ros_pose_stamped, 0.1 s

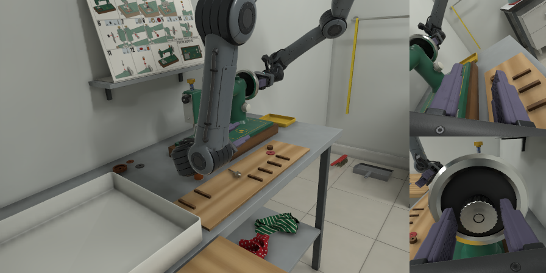R 390 -61 197, -1 100 0, 99 1 14, 55. L 153 328 145, 1 -100 0, -72 -1 -69, 38. Base. Camera -327 950 449, 66 -66 -36, -72 -69 -7
right_pose: {position: {x: 0.3899, y: -0.0608, z: 0.1972}, orientation: {x: -0.460, y: -0.537, z: -0.530, w: 0.468}}
right_gripper: {position: 0.0545}
left_pose: {position: {x: 0.1534, y: 0.3277, z: 0.1450}, orientation: {x: 0.282, y: -0.649, z: 0.651, w: 0.275}}
left_gripper: {position: 0.0379}
base: {forward: 0.0000, left: 0.0000, turn_left: 0.000}

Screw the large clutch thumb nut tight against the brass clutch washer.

right_pose: {position: {x: 0.3904, y: -0.0607, z: 0.1975}, orientation: {x: -0.460, y: -0.537, z: -0.531, w: 0.467}}
left_pose: {position: {x: 0.1534, y: 0.3278, z: 0.1452}, orientation: {x: 0.282, y: -0.649, z: 0.651, w: 0.275}}
